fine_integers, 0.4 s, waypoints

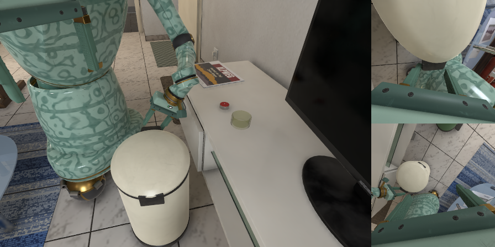R 474 -261 730, 0 1 -100, 0 -100 -1, 110. L 378 29 407, -45 -34 -82, -58 -59 57, 57. Camera 788 -399 855, -43 67 -61, 85 53 -1
47390,-26071,73024,-31329,23,58,11000,37817,2852,40708,23812,-10109,-4023,5654

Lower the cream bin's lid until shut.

47456,-26046,72918,-31421,42,8,11000,37467,4716,36739,23271,-11097,-3704,5614
